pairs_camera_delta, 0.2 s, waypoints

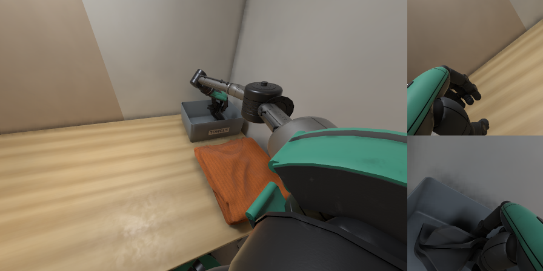R 88 -155 769, 7 66 74, 97 -21 9, 5, tips 9 33 125, 21 50 126, 7 56 127, -13 52 122, -28 49 110. L -556 143 195, -20 49 85, 26 86 -43, 31, tips 15 -24 124, 21 -69 125, 4 -69 125, -13 -70 122, -28 -72 109. Base. Head -43 35. Camera 506, 8 -76 -65

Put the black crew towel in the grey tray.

R: position x=-11 y=+9 z=+3 rotation rx=-0.5 ry=-0.1 rz=-0.7 grip=-5 thumb thumb_x=+12 thumb_y=+48 thumb_z=-26 index index_x=-3 index_y=-25 index_z=-14 middle middle_x=-2 middle_y=-15 middle_z=-8 ring ring_x=+2 ring_y=-5 ring_z=-3 little little_x=+1 little_y=+1 little_z=+0 | L: position x=+0 y=+0 z=+0 grip=+1 thumb thumb_x=+0 thumb_y=+0 thumb_z=+0 index index_x=+0 index_y=+0 index_z=+0 middle middle_x=+0 middle_y=+0 middle_z=+0 ring ring_x=+0 ring_y=+0 ring_z=+0
